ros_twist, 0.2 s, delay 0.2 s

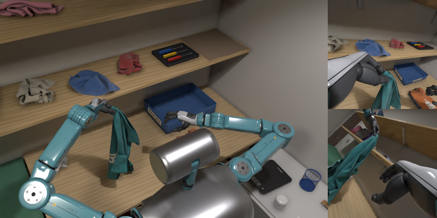R 445 -198 342, 50 42 -76, 58 49 65, 47, tips 15 16 125, 21 78 125, 4 78 125. L 508 65 502, -1 -75 -66, -100 0 0, 0, tips 14 -40 125, 21 -52 126, 3 -49 126. Base. Camera -372 408 1311, 63 -43 -65, -54 -84 4

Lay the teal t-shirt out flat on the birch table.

right_twist: {linear: {x: 0.013, y: 0.001, z: -0.005}, angular: {x: 0.10, y: 0.22, z: -0.06}}
right_gripper: {position: 0.048}
right_thumb: {thumb_x: 0.000, thumb_y: 0.000, thumb_z: 0.000}
right_index: {index_x: 0.000, index_y: 0.000, index_z: 0.000}
right_middle: {middle_x: 0.000, middle_y: 0.000, middle_z: 0.000}
left_twist: {linear: {x: 0.000, y: 0.000, z: 0.000}, angular: {x: 0.00, y: 0.00, z: 0.06}}
left_gripper: {position: 0.000}
left_thumb: {thumb_x: 0.000, thumb_y: 0.000, thumb_z: 0.000}
left_index: {index_x: 0.000, index_y: 0.000, index_z: 0.000}
left_middle: {middle_x: 0.000, middle_y: 0.000, middle_z: 0.000}
cmd_vel: {linear: {x: 0.000, y: 0.000}, angular: {z: 0.00}}
